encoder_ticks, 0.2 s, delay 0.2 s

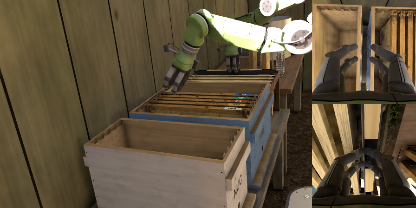R joints 31 40 20 17 27 -92 86, 564 -488 783, 0 0 -100, 0 -100 0, 0, tips 18 -5 146, 18 7 146, -18 7 146, -18 -6 146. L joints 14 -24 72 63 37 -97 106, 576 290 936, 50 0 -87, 0 -100 0, 30, tips 18 23 147, 18 -23 146, -18 -23 147, -18 23 146. Torso joints 736. Base. Camera 73 1298 1276, 47 -82 -33, -88 -46 -13
2401,2508,2271,2240,2359,1005,3029,0,18,-5,146,18,7,146,-18,7,146,-18,-6,146,2211,1773,2867,2761,2468,941,3255,30,18,23,147,18,-23,146,-18,-23,147,-18,23,146,736,0,0,2048

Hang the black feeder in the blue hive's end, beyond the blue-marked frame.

2400,2465,2350,2245,2382,950,3053,0,18,22,128,18,-31,118,-18,-31,118,-18,32,118,2211,1773,2867,2759,2468,942,3254,30,18,23,147,18,-22,146,-18,-23,147,-18,22,146,736,0,0,2048
